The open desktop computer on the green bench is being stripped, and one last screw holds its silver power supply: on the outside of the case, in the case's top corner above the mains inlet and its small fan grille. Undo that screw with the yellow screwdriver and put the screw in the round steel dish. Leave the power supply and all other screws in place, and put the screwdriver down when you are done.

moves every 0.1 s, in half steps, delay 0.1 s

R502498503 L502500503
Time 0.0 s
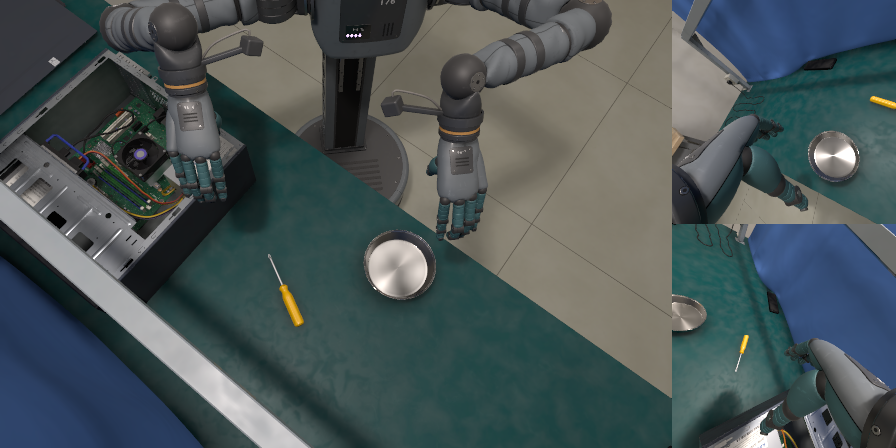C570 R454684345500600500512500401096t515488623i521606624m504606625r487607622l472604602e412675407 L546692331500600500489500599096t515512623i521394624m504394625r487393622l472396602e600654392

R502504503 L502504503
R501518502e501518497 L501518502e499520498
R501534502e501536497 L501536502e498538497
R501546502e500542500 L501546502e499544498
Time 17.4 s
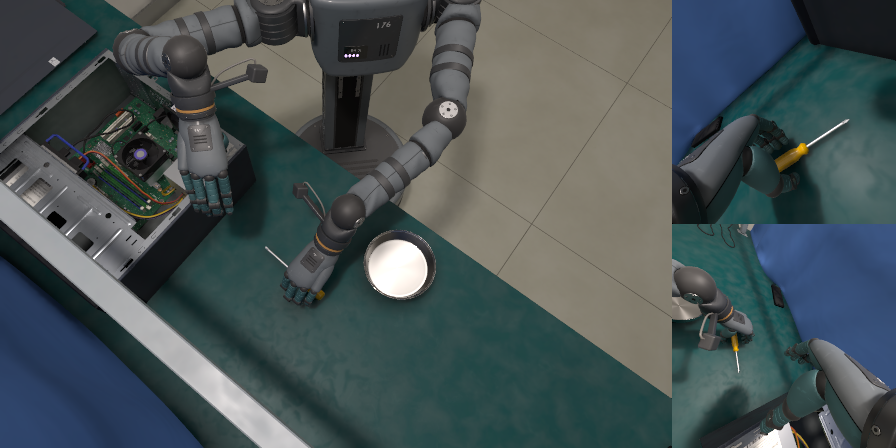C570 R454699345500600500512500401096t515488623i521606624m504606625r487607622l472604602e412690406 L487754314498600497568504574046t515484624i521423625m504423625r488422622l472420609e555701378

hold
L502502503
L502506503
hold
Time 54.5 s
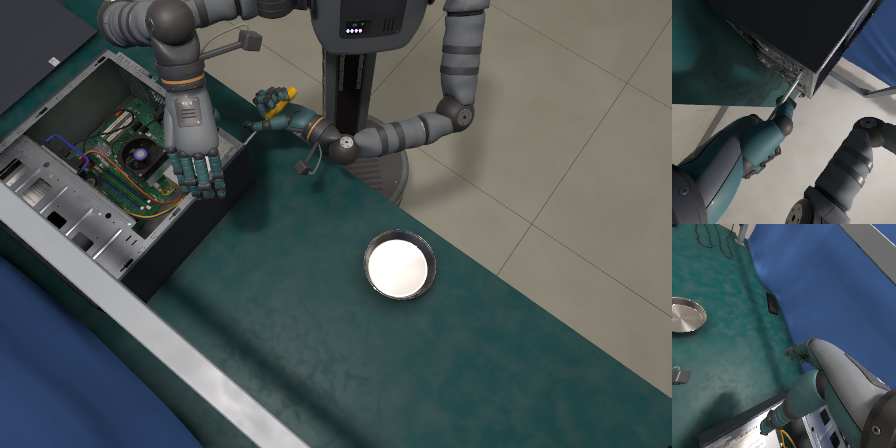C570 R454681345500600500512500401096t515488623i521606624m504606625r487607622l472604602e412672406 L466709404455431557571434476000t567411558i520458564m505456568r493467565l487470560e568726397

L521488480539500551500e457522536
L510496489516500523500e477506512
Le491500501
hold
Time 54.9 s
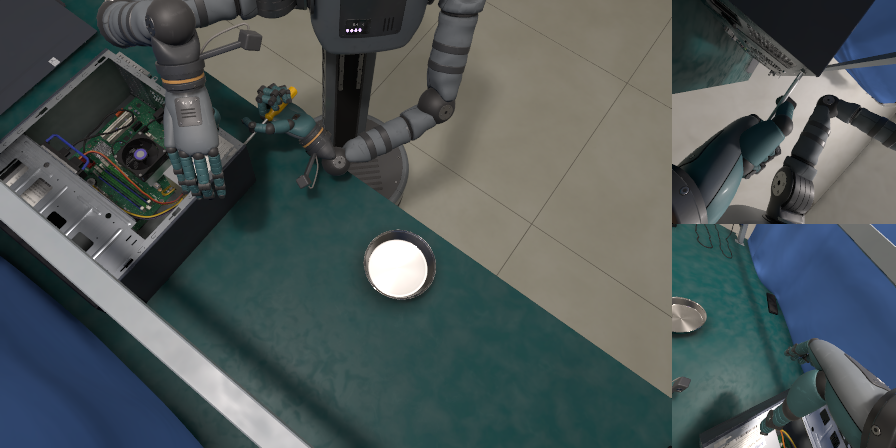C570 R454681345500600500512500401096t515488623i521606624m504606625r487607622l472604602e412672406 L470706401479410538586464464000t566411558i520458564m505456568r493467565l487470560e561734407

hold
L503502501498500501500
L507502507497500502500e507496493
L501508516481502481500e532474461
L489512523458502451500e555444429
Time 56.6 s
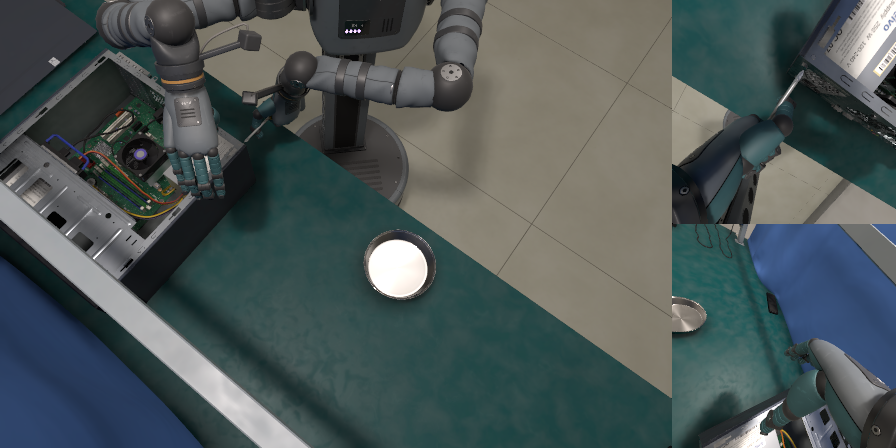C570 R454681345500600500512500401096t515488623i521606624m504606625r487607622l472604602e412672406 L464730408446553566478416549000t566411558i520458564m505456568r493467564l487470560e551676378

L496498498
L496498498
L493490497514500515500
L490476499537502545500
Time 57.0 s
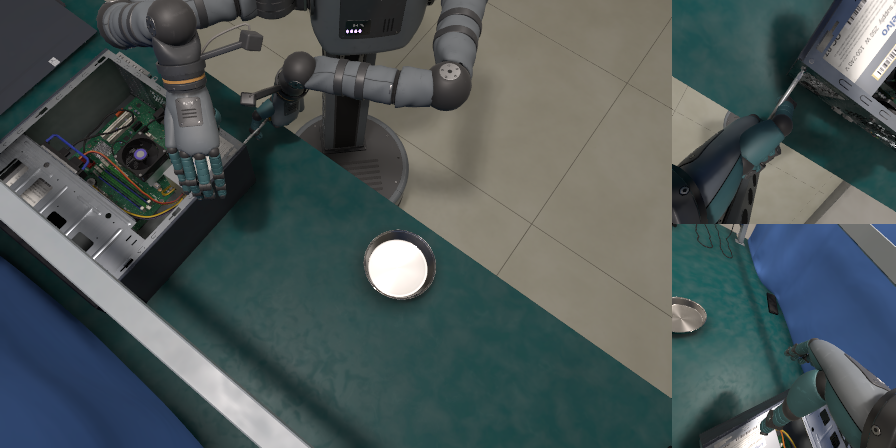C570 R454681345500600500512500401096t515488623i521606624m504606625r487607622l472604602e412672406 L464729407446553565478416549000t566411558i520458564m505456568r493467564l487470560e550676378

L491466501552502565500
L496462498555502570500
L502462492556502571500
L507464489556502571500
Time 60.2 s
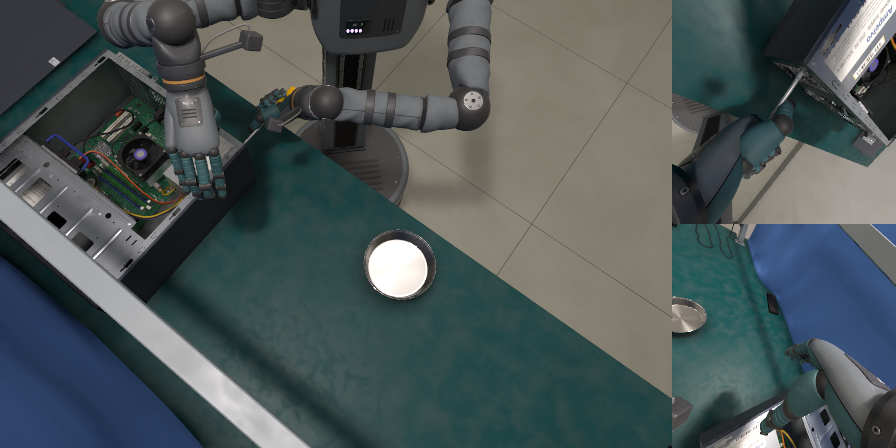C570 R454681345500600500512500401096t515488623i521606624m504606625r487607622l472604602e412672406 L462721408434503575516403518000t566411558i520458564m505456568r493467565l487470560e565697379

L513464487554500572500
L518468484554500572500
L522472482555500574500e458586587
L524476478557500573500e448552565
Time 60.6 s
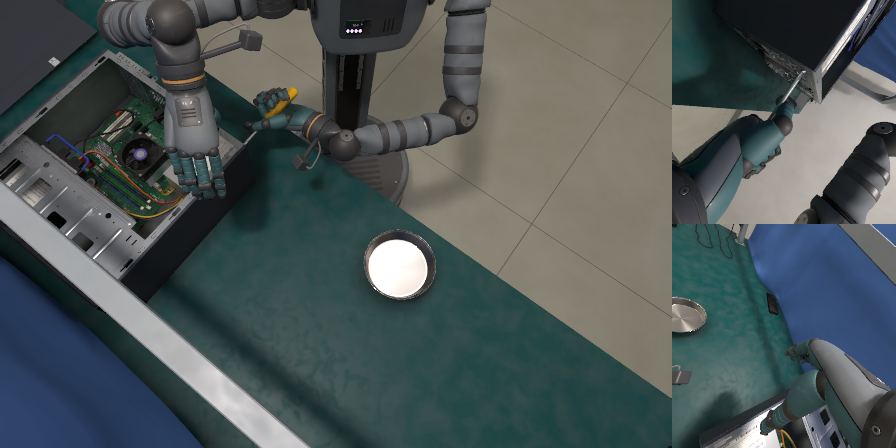C570 R454681345500600500512500401096t515488623i521606624m504606625r487607622l472604602e412672406 L465711405450440563564426481000t566411558i520458564m505456568r493467565l487470560e568726397

L521484480542500556500e453526538
L512494488520500528500e472508515
L503498493506500510500e487500501
hold
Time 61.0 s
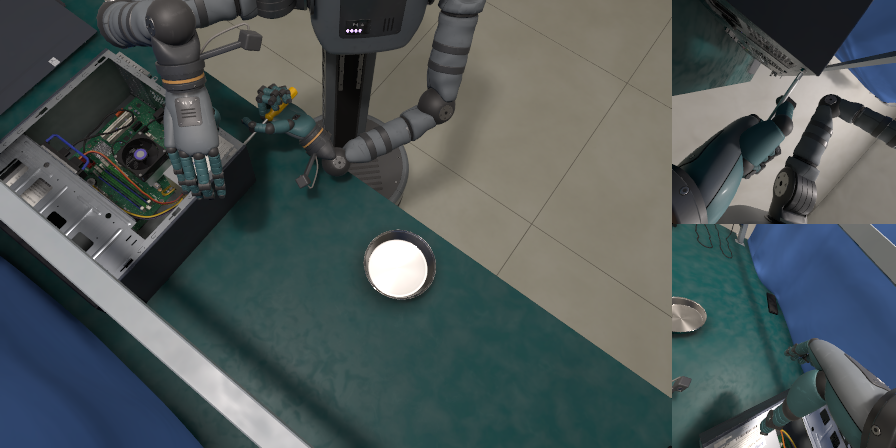C570 R454681345500600500512500401096t515488623i521606624m504606625r487607622l472604602e412672406 L470706401479411540586463464000t566411558i520458564m505456568r493467565l487470560e560733407

L501500497
L502500499
L505500504
L506502510494500494500e516492488
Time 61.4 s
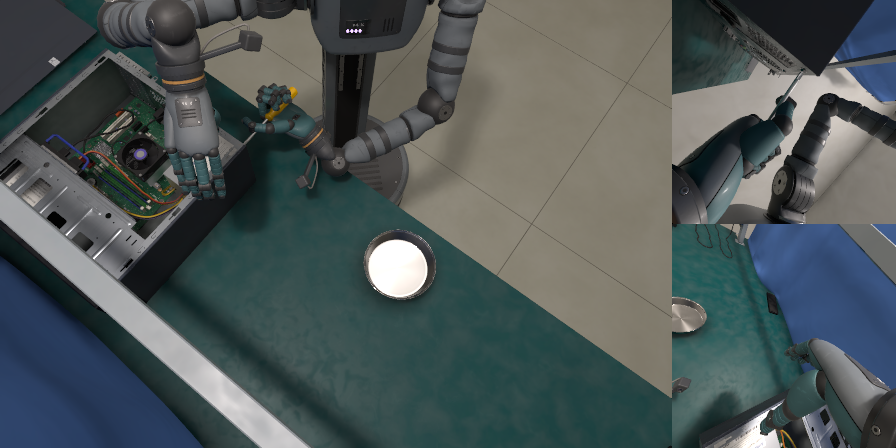C570 R454681345500600500512500401096t515488623i521606624m504606625r487607622l472604602e412672406 L470706401479410539586465464000t566411558i520458564m505456568r493467564l487470560e560734407

L495508519473502467500
L484514524453502442500
L483522522445500433500
L483526518444500431500
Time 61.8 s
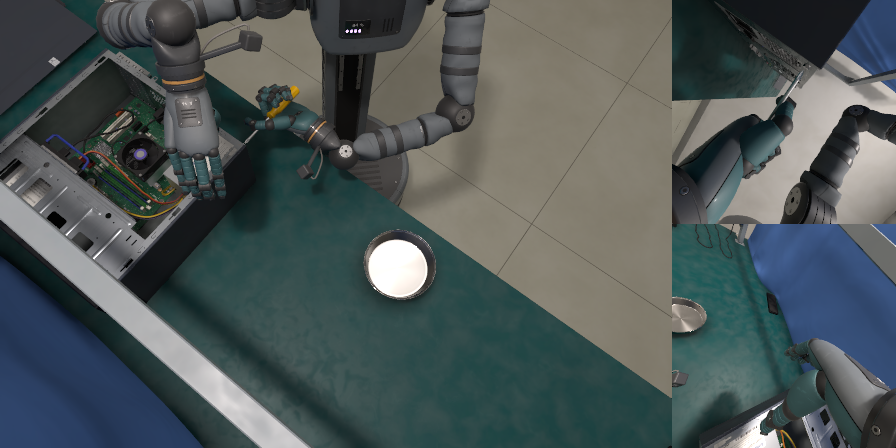C570 R454681345500600500512500401096t515488623i521606624m504606625r487607622l472604602e412672406 L467710406456432559570433476000t567411558i520458564m505456568r493467564l487470560e568727398

L485530514445500430500e501364415
L490532511445500430500e475368436
L495534508445500430500e454372456
L500536504445498430500e435388474
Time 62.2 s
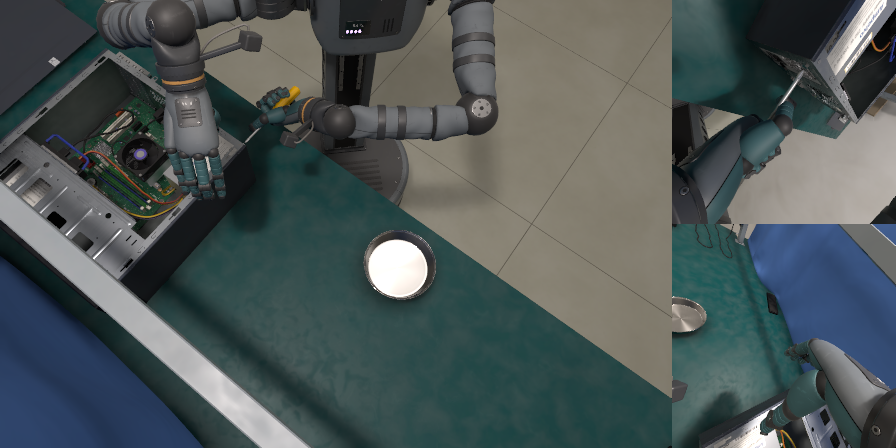C570 R454681345500600500512500401096t515488623i521606624m504606625r487607622l472604602e412672406 L463719409435492576525404511000t566411558i520458564m505456568r493467564l487470560e570699380

L506536499443498430500e420418493
L507532493449498437500e413454507
L503516493471498464500e444482509
L501504497490498487500
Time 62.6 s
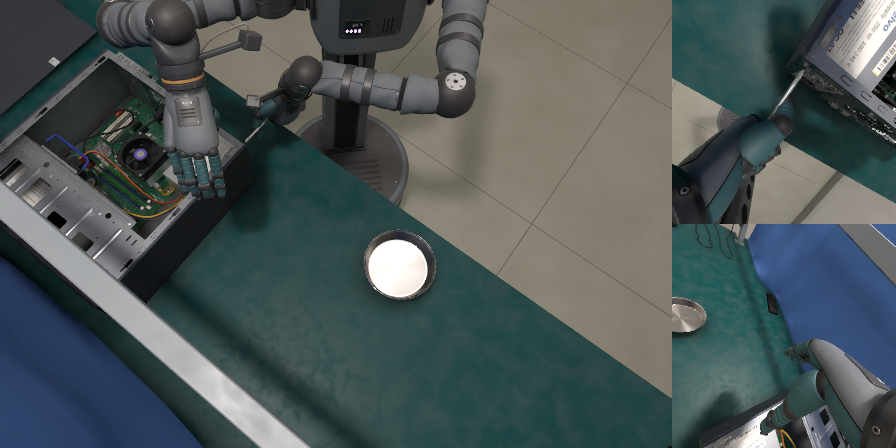C570 R454681345500600500512500401096t515488623i521606624m504606625r487607622l472604602e412672406 L464729408445550567480414547000t567411558i520458564m505456568r493467564l487470560e554681378

L501500497
L498498497
L496498498
L495494496505500509500
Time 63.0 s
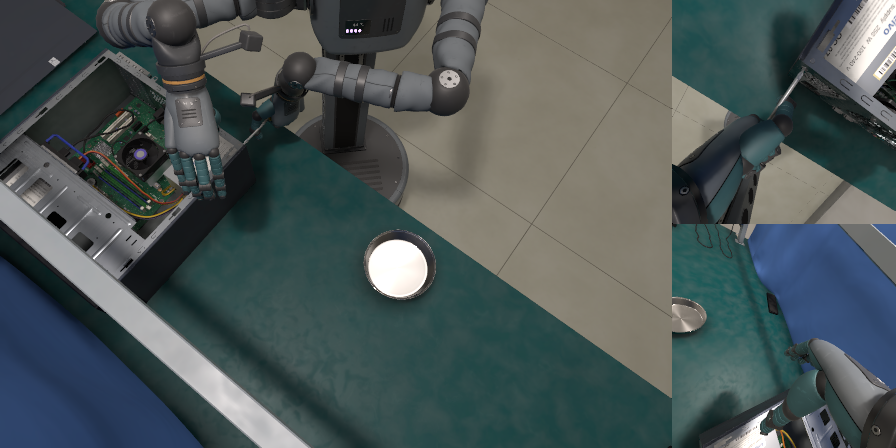C570 R454681345500600500512500401096t515488623i521606624m504606625r487607622l472604602e412672406 L464729407446553565477416549000t566411558i520458564m505456568r493467565l487470560e551680378

L492482498525502534500
L491468501546502559500e577594502
L494462499555504570500e575618519
L500460496556504571500
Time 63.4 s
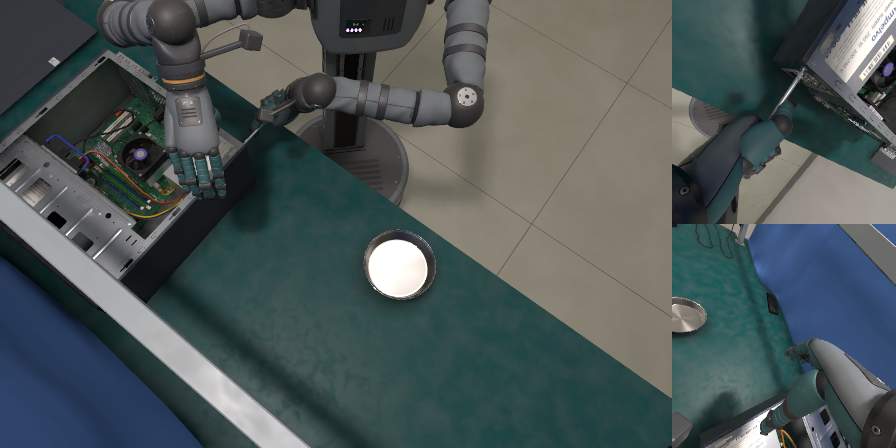C570 R454681345500600500512500401096t515488623i521606624m504606625r487607622l472604602e412672406 L462723408435518574505404527000t566411558i520458564m505456568r493467565l487470560e560690378

L504462491556502571500
L508464486556502571500
L515468482556500571500
L518472480557500573500
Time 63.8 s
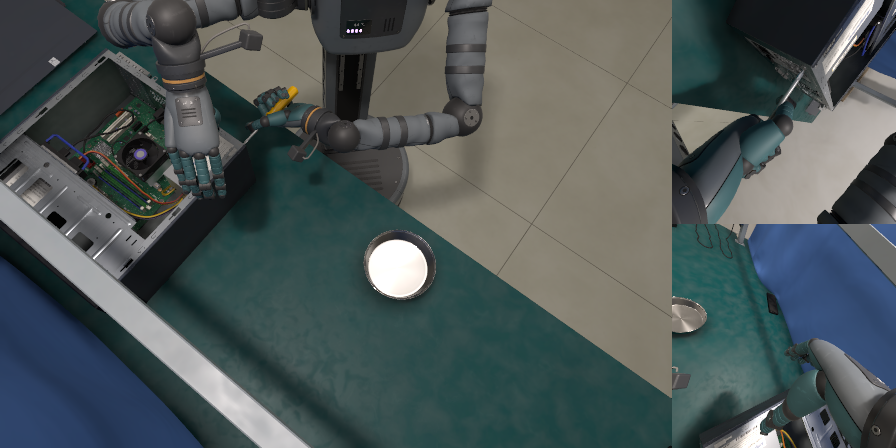C570 R454681345500600500512500401096t515488623i521606624m504606625r487607622l472604602e412672406 L464713407443453568555417488000t566411558i520458564m505456568r493467565l487470560e569719391

L523478476555502574500e449560574
L526482481550502566500e453530546
L521490492530500540500e475512520
L511498507504500507500e507496493
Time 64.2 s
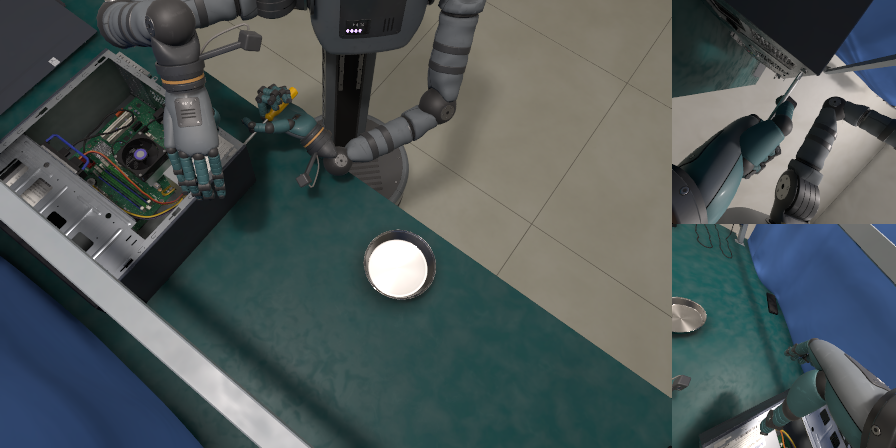C570 R454681345500600500512500401096t515488623i521606624m504606625r487607622l472604602e412672406 L470707402477412541585462465000t566411558i520458564m505456568r493467565l487470560e561734407

L497508518477502470500e543468452
L484514524455502443500e556434419
L481522523445500433500
L483526518443500430500
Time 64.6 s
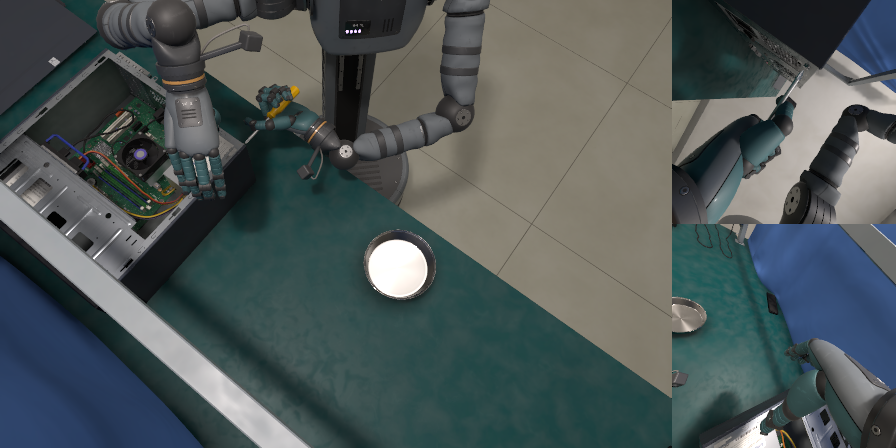C570 R454681345500600500512500401096t515488623i521606624m504606625r487607622l472604602e412672406 L467710406456432559570433476000t566411558i520458564m505456568r493467564l487470560e568727398

L487530513445500430500e501366415
L490532511445500430500e475366436
L495534508445500430500e453362454
L499536503445498430500e432374474
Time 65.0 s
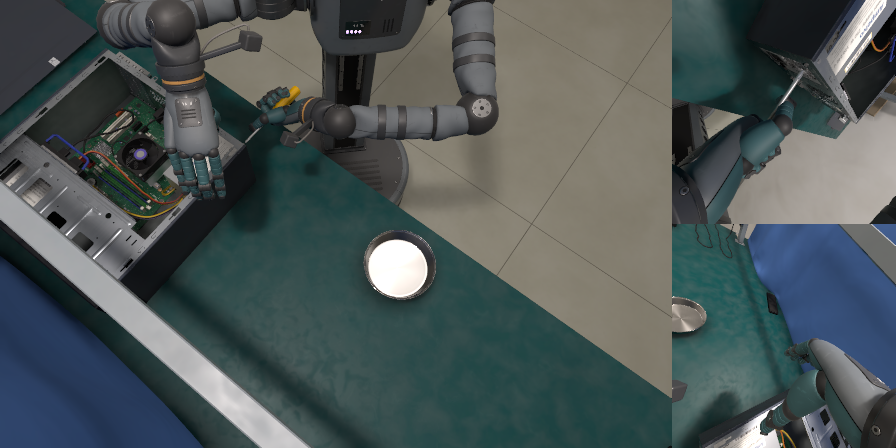C570 R454681345500600500512500401096t515488623i521606624m504606625r487607622l472604602e412672406 L463719409435492576525404511000t566411558i520458564m505456568r493467564l487470560e570699380

Re500502500 L505536497443498430500e414378494
L509530495449498437500
L504518495470498462500
hold
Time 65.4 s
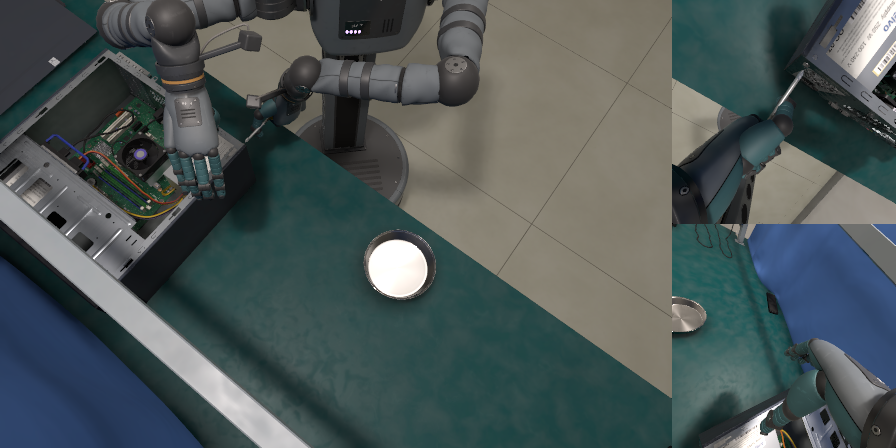C570 R454681345500600500512500401096t515488623i521606624m504606625r487607622l472604602e412672406 L464729408445550567480414548000t567411558i520458564m505456568r493467565l487470560e553672378

L501498497
L500498496
L495498496
L493496497504500507500
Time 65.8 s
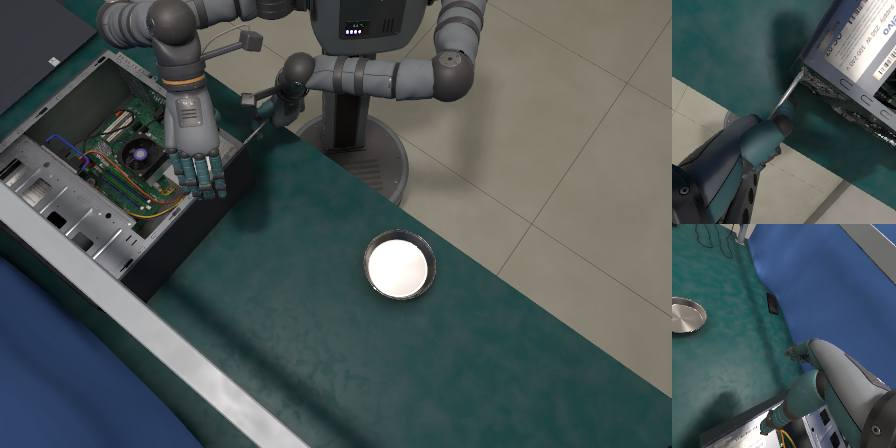C570 R454681345500600500512500401096t515488623i521606624m504606625r487607622l472604602e412672406 L464729407446552566478416549000t566411558i520458564m505456568r493467565l487470560e550670379

L490482499525500534500
L489468502547502558500
L496462498555504570500
L500460496556504571500
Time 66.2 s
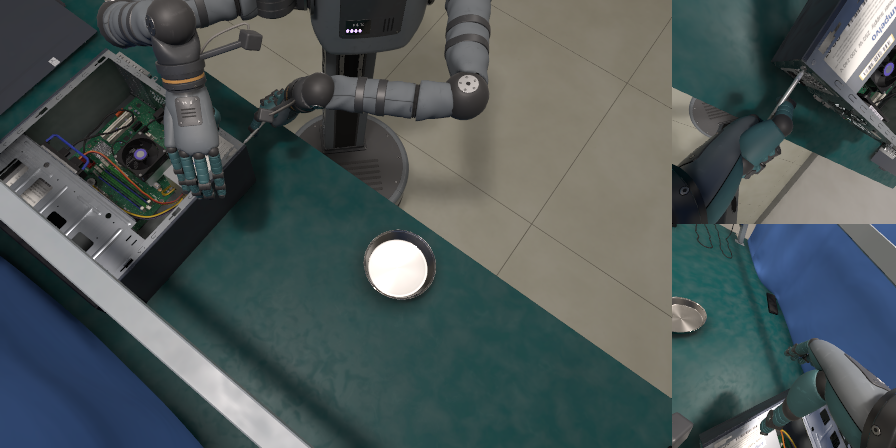C570 R454681345500600500512500401096t515488623i521606624m504606625r487607622l472604602e412672406 L462723408435518574505404527000t566411558i520458564m505456568r493467565l487470560e559682377

L504462491556502571500
L509464488556502571500
L515468482556502571500
L520472478557500573500
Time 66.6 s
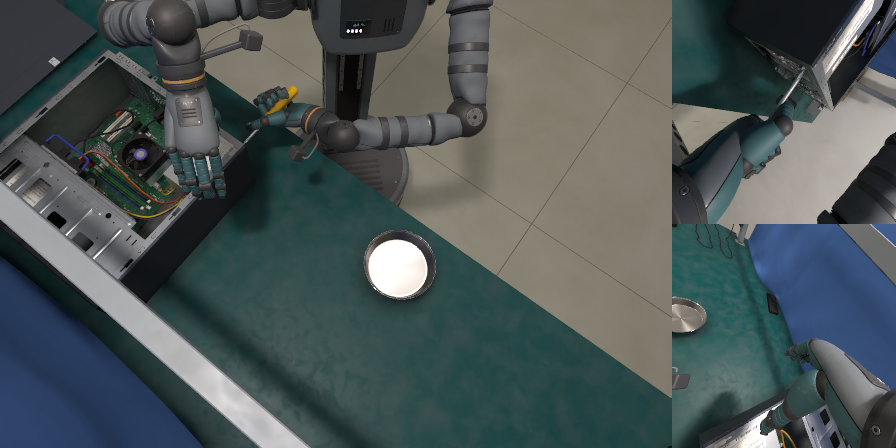C570 R454681345500600500512500401096t515488623i521606624m504606625r487607622l472604602e412672406 L464713407443453568554417488000t566411558i520458564m505456568r493467565l487470560e570715388

L523478476557500573500e448576584
L522484475551502567500e445538552
L517490485530500540500e464514525
Le485502507
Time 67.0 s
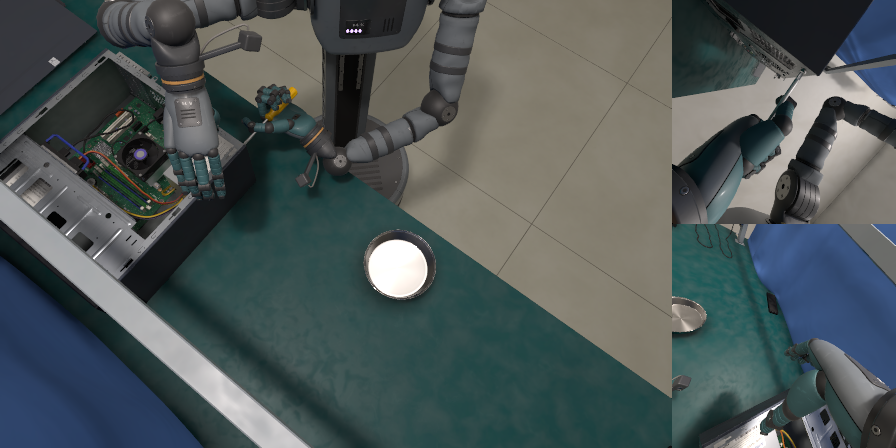C570 R454681345500600500512500401096t515488623i521606624m504606625r487607622l472604602e412672406 L470707402477412541585462465000t566411558i520458564m505456568r493467565l487470560e562733405

hold
hold
L504500502
L506500510495502496500e513494490
L497508518475502471500e539472457
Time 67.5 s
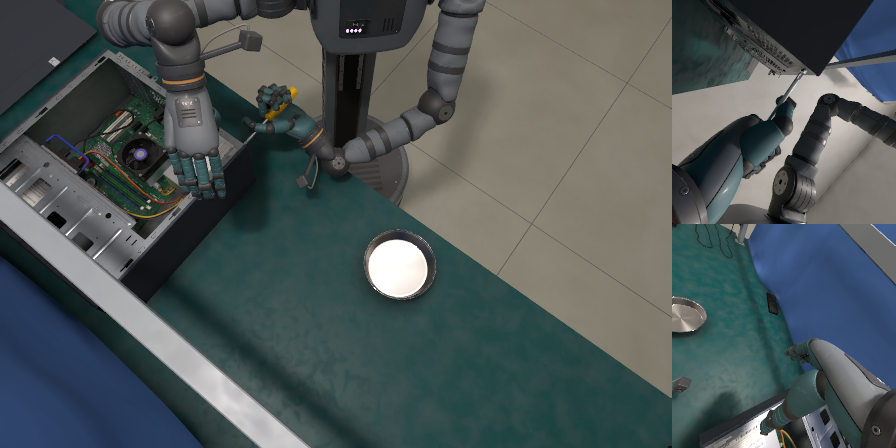C570 R454681345500600500512500401096t515488623i521606624m504606625r487607622l472604602e412672406 L470706401479410539586464464000t566411558i520458564m505456568r493467564l487470560e561733407

L484514524454502444500e555438426
L481520523446500432500e549406408
L483526518445500430500
L488530515445500430500e502366416
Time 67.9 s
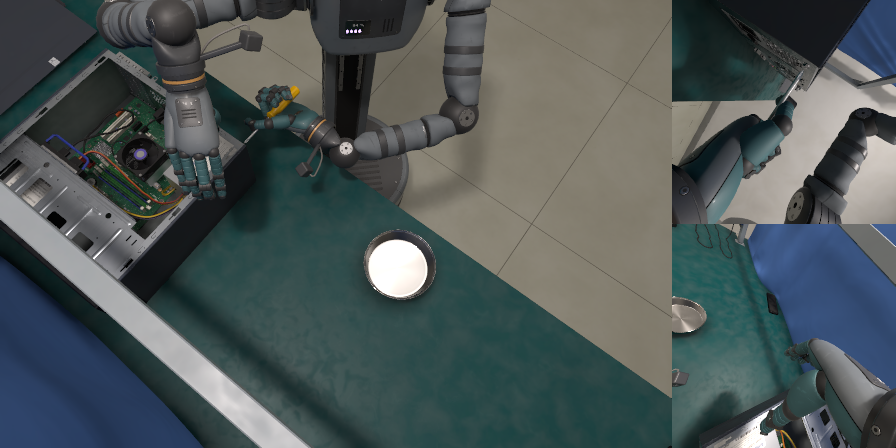C570 R454681345500600500512500401096t515488623i521606624m504606625r487607622l472604602e412672406 L466711406452437562566428478000t566411558i520458564m505456568r493467564l487470560e571721393

L488532512444500431500e478370438
L494534509444500431500e454368456
L500536504445500430500e435384474
L505536497444498429500e419416494
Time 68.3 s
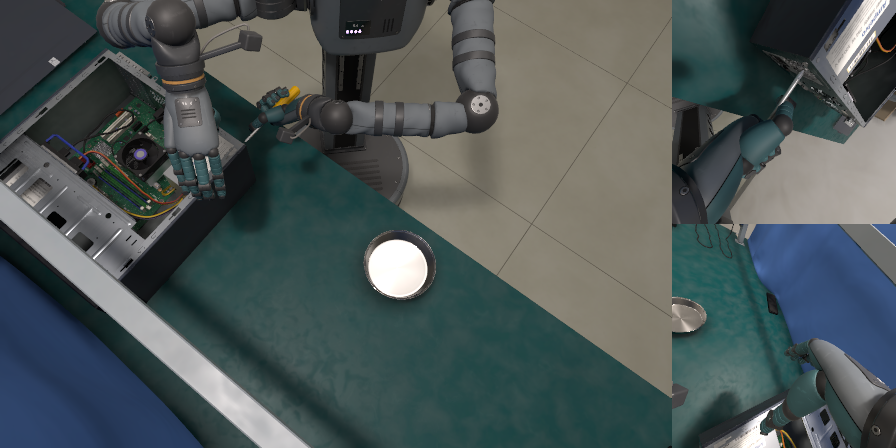C570 R454681345500600500512500401096t515488623i521606624m504606625r487607622l472604602e412672407 L463720409435499576520403515000t566411558i520458564m505456568r493467565l487470560e567692378

L507532493447496434500e413448507
L506520494466496460500e440478509
L501504497e477504505
L501498497e492518502
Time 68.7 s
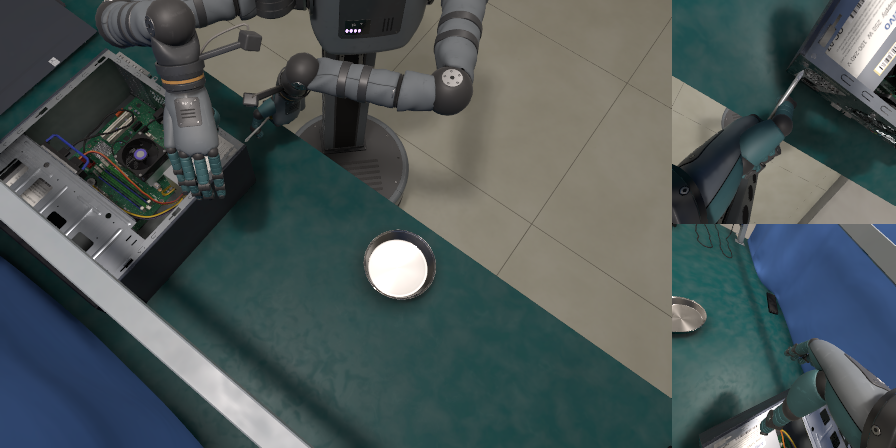C570 R454681345500600500512500401096t515488623i521606624m504606625r487607622l472604602e412672407 L464729408446552566478415549000t566411557i520458564m505456568r493467564l487470560e551679378

L498498497e497520502
L496500498e492512502
L496500498e494504501
L498500497e494502501
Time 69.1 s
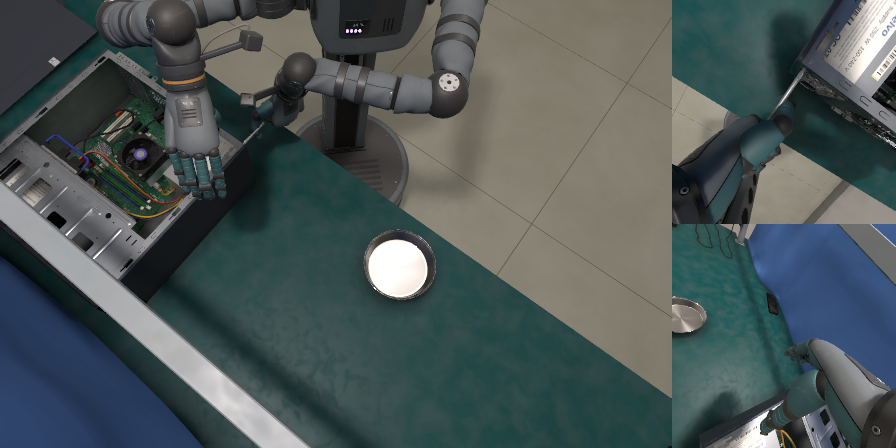C570 R454681345500600500512500401096t515488623i521606624m504606625r487607622l472604602e412672406 L464729407446552566478416549000t567411558i520458564m505456568r493467565l487470560e551682378

Le494502501
hold
hold
L506500506
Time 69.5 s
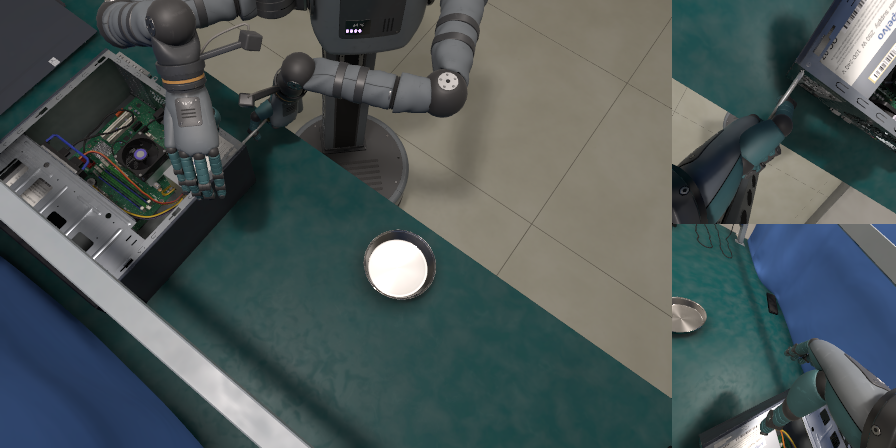C570 R454681345500600500512500401096t515488623i521606624m504606625r487607622l472604602e412672406 L463729406445553565478416550000t567411557i520458564m505456568r493467565l487470560e550682378

L509500511
L509502511
L508502509
L505500509502502499500
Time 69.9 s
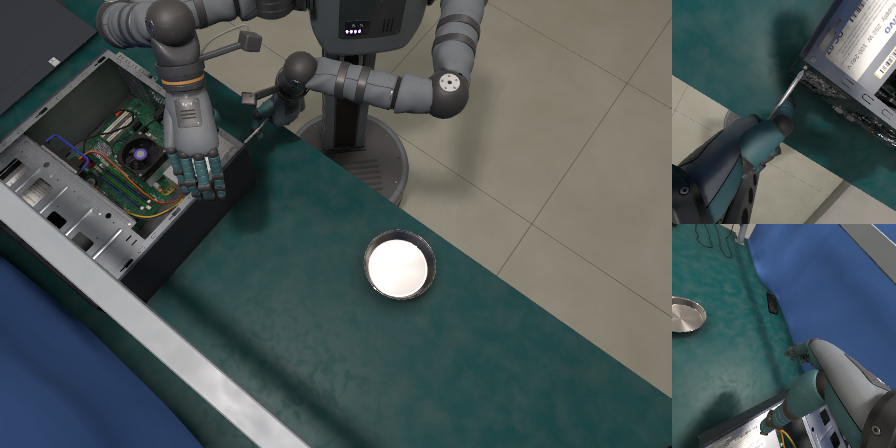C570 R454681345500600500512500401096t515488623i521606624m504606625r487607622l472604602e412672406 L464730407446552565478416549000t567411558i520458564m505456568r493467565l487470560e551682378

L503498505
L501498502
hold
hold
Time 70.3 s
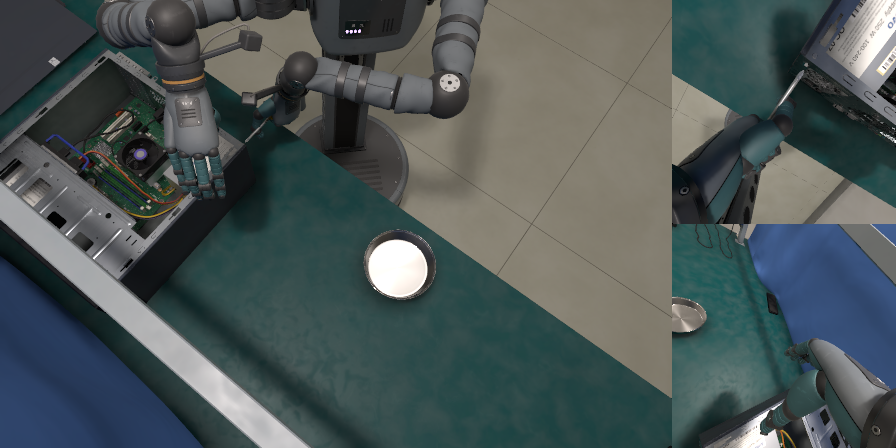C570 R454681345500600500512500401096t515488623i521606624m504606625r487607622l472604602e412672406 L465730408446552566478415548000t566411557i520458564m505456568r493467565l487470560e551682378

hold
L502498503502500499500
L501498502502500496500
L500498500
L499498498
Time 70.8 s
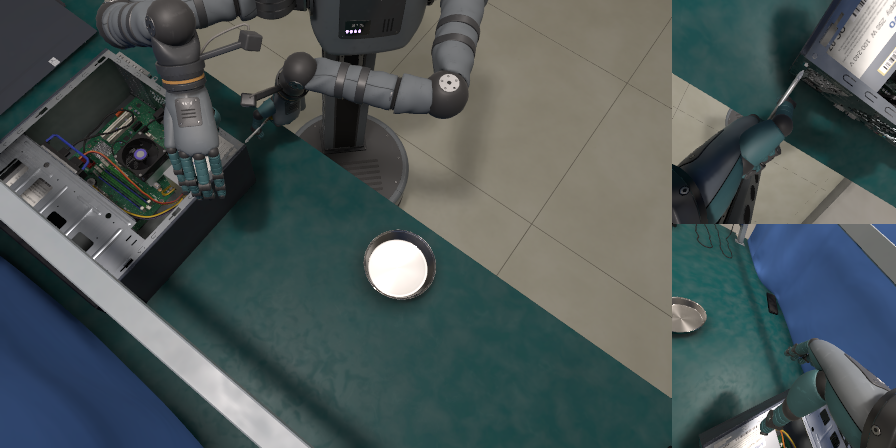C570 R454681345500600500512500401096t515488623i521606624m504606625r487607622l472604602e412672406 L465730408447552567476415547000t567411558i520458564m505456568r493467565l487470560e551682378

L499498498
L498500497
L497500495
L498500497
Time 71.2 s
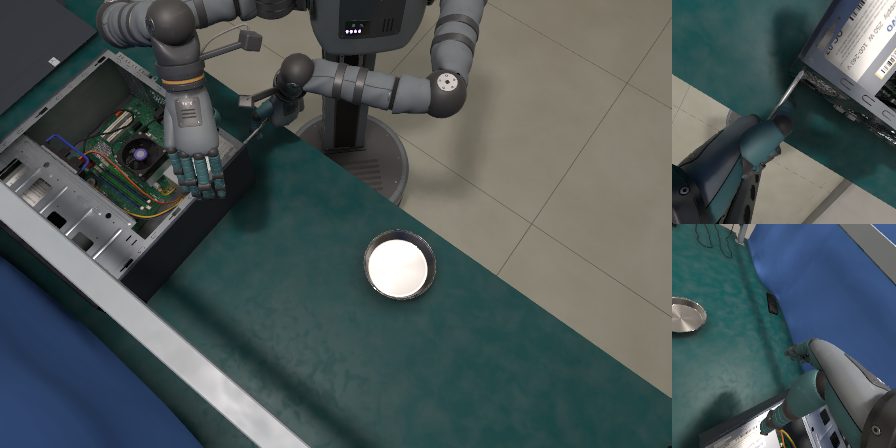C570 R454681345500600500512500401096t515488623i521606624m504606625r487607622l472604602e412672406 L464729407447552567476415547000t566411557i520458564m505456568r493467565l487470560e550682378

L496498498
hold
hold
hold
